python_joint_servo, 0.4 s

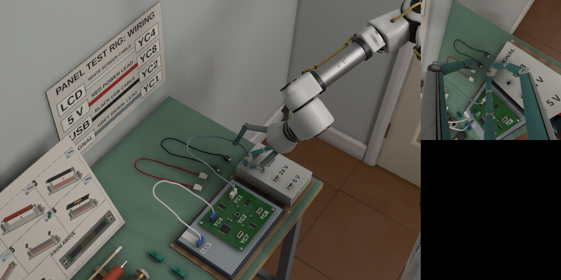R joints 108 63 -121 124 -126 60 81, 526 -246 80, 54 -2 -84, -84 12 -53, 44, tips 0 -51 199, 17 3 202, -17 3 202. Torso joints 390. Base. Camera 142 731 1437, 29 -56 -78, -89 -46 0
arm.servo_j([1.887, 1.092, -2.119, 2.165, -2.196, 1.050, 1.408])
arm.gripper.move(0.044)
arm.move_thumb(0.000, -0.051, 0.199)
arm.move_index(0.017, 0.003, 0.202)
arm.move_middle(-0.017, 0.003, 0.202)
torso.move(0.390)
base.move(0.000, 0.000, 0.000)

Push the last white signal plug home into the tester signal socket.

arm.servo_j([1.881, 1.095, -2.121, 2.167, -2.201, 1.047, 1.410])
arm.gripper.move(0.029)
arm.move_thumb(0.000, -0.052, 0.200)
arm.move_index(-0.003, 0.003, 0.196)
arm.move_middle(0.004, 0.001, 0.196)
